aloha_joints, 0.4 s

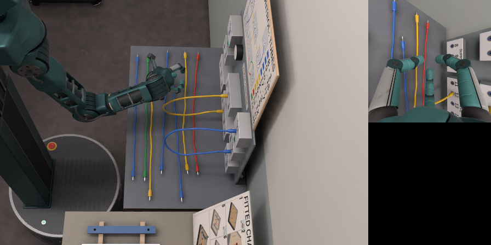R joints -5 14 105 47 -110 27, 522 185 924, 60 52 -60, 79 -44 41, 29, tips 0 -23 152, 20 12 152, -20 11 152. Torso joints 686. Base. Camera 426 -769 2428, 7 45 -89, 100 -3 6
[-0.093, 0.237, 1.838, 0.816, -1.916, 0.480, 0.20, 0.000, -0.023, 0.152, 0.020, 0.012, 0.152, -0.020, 0.011, 0.152, 0.686, 0.000, 0.000, 0.000]

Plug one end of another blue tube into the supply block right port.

[-0.122, 0.239, 1.656, 0.788, -1.932, 0.267, 0.20, 0.000, -0.023, 0.152, 0.021, 0.011, 0.152, -0.020, 0.011, 0.152, 0.686, 0.000, 0.000, 0.000]
